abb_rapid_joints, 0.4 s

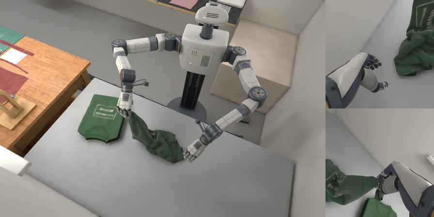R joints 92 61 -78 96 72 -61 29, 647 -311 312, 18 3 -98, 97 17 18, 1, tips 14 35 125, 21 51 126, 3 52 126, -13 48 122, -28 49 109. L joints 92 26 -102 69 93 -43 4, 705 84 155, 0 -1 -100, -78 63 -1, 55, tips 15 -12 124, 21 -82 125, 4 -82 125, -12 -83 122, -28 -85 109. Torso joints 696. Base. Camera 1175 -4 1299, -53 -12 -84, -27 96 4
T_ROB_R: MoveAbsJ [92.3,61.4,-78.1,96.5,71.6,-61.0,28.6], vmax, fine, tool0;
T_ROB_R: g_MoveTo 1.5;
T_ROB_R: Set_thumb [13.8,35.4,124.9];
T_ROB_R: Set_index [21.4,51.4,126.0];
T_ROB_R: Set_middle [2.6,52.3,126.2];
T_ROB_R: Set_ring [-12.6,47.5,122.2];
T_ROB_R: Set_little [-27.5,49.0,109.2];
T_ROB_L: MoveAbsJ [91.5,26.4,-101.6,68.7,93.2,-42.9,3.7], vmax, fine, tool0;
T_ROB_L: g_MoveTo 55.4;
T_ROB_L: Set_thumb [15.3,-11.7,124.1];
T_ROB_L: Set_index [20.9,-81.8,125.2];
T_ROB_L: Set_middle [4.2,-82.4,125.0];
T_ROB_L: Set_ring [-12.5,-83.1,121.7];
T_ROB_L: Set_little [-27.7,-84.7,108.9];
Set_torso [696.1];
Set_base [0.0,0.0,0.0];

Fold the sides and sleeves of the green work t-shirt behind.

T_ROB_R: MoveAbsJ [92.4,61.4,-78.1,96.5,71.6,-61.0,28.6], vmax, fine, tool0;
T_ROB_R: g_MoveTo 0.0;
T_ROB_R: Set_thumb [20.7,79.1,100.6];
T_ROB_R: Set_index [18.3,26.2,113.2];
T_ROB_R: Set_middle [4.8,38.5,119.1];
T_ROB_R: Set_ring [-12.5,47.0,122.0];
T_ROB_R: Set_little [-27.4,49.0,109.2];
T_ROB_L: MoveAbsJ [92.4,24.6,-104.9,70.6,86.3,-41.5,17.3], vmax, fine, tool0;
T_ROB_L: g_MoveTo 55.7;
T_ROB_L: Set_thumb [15.5,-11.4,124.1];
T_ROB_L: Set_index [20.9,-82.0,125.2];
T_ROB_L: Set_ring [-12.5,-82.9,121.7];
Set_base [0.0,-0.1,0.0];
